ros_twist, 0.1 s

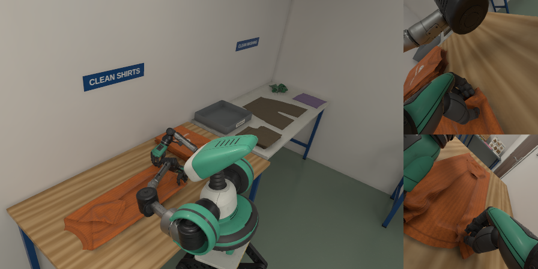R 582 -320 842, 1 2 -100, 20 98 2, 0, tips 16 37 124, 23 52 126, 3 52 126, -12 47 122, -28 49 109. L 394 -293 818, 0 0 -100, 18 98 0, 31, tips 15 -23 125, 21 -69 126, 4 -71 125, -12 -70 122, -28 -72 109. Base. Camera -219 902 1964, 35 -79 -51, -88 -46 11

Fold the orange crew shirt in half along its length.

right_twist: {linear: {x: 0.000, y: 0.000, z: 0.000}, angular: {x: 0.00, y: 0.00, z: 0.00}}
right_gripper: {position: 0.000}
right_thumb: {thumb_x: 0.000, thumb_y: 0.000, thumb_z: 0.000}
right_index: {index_x: 0.000, index_y: 0.000, index_z: 0.000}
right_middle: {middle_x: 0.000, middle_y: 0.000, middle_z: 0.000}
right_ring: {ring_x: 0.000, ring_y: 0.000, ring_z: 0.000}
right_little: {little_x: 0.000, little_y: 0.000, little_z: 0.000}
left_twist: {linear: {x: -0.001, y: 0.012, z: 0.001}, angular: {x: 0.00, y: 0.00, z: 0.00}}
left_gripper: {position: 0.021}
left_thumb: {thumb_x: -0.004, thumb_y: -0.019, thumb_z: 0.000}
left_index: {index_x: 0.000, index_y: 0.022, index_z: 0.000}
left_middle: {middle_x: 0.000, middle_y: 0.015, middle_z: 0.000}
left_ring: {ring_x: 0.000, ring_y: 0.016, ring_z: 0.000}
left_little: {little_x: 0.005, little_y: 0.015, little_z: 0.000}
cmd_vel: {linear: {x: 0.000, y: 0.000}, angular: {z: 0.00}}
